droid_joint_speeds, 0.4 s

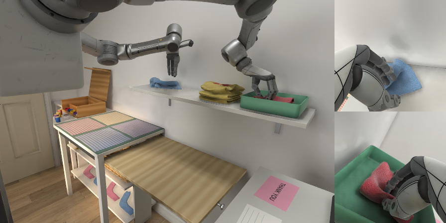R joints 91 38 -105 54 -108 90 -53, 763 -323 1134, 11 -17 -98, 1 -98 17, 6, tips 17 43 132, 25 65 135, 6 66 135, -12 61 132. L joints 65 30 -52 87 30 -110 98, 764 171 1192, 4 0 -100, -67 -74 -3, 28, tips 15 -29 134, 25 -73 136, 6 -73 136, -12 -73 132. Torso joints 917. Base. Camera -69 -563 1299, 70 66 -29, 69 -72 2

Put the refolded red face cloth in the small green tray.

[0.00, -0.01, 0.00, -0.01, 0.00, 0.00, 0.00, 0.86, -0.007, -0.057, 0.018, 0.003, 0.036, 0.011, 0.000, 0.026, 0.006, 0.000, 0.024, 0.001, 0.00, 0.00, 0.00, 0.00, 0.00, 0.00, 0.00, 0.73, 0.000, 0.000, 0.000, 0.000, 0.000, 0.000, 0.000, 0.000, 0.000, 0.000, 0.000, 0.000, 0.000, 0.000, 0.000, 0.000]
